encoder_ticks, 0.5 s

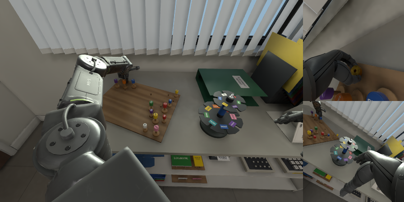R joints -52 144 54 105 120 -35 13, 508 -52 247, -13 12 -98, 71 70 -1, 81, tips 13 -10 103, 18 89 104, 3 90 105, -11 90 102, -24 88 86. L joints 85 71 -119 47 75 -45 69, 452 739 28, 0 0 -100, -25 -97 0, 24, tips 13 -19 104, 20 -56 105, 5 -56 105, -8 -34 52, -17 -33 47. Torso joints 642. Base. Head 49 45. Camera 107 64 555, 46 54 -71, 76 -65 0
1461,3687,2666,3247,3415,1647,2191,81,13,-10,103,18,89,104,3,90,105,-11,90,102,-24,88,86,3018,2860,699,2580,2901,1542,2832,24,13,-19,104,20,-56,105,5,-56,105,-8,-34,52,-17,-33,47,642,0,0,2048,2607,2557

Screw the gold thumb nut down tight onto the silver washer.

1460,3687,2666,3246,3415,1647,2190,81,13,-10,103,18,89,104,3,90,105,-11,90,102,-24,88,86,3197,2996,765,2884,2741,1371,2791,9,14,-37,99,19,-47,102,5,-47,101,-8,-34,49,-18,-34,43,642,0,0,2048,2606,2557
